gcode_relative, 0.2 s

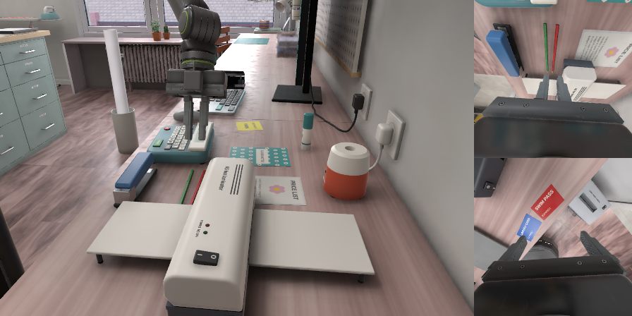R 640 -234 850, 0 0 -100, 0 -100 0, 110. L 269 422 854, 29 -30 -91, 71 70 0, 15. Camera 784 108 1094, -70 57 -44, 63 78 0

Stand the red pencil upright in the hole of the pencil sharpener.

T2 G91 G1 X-0.1 Y0.3 Z0.9
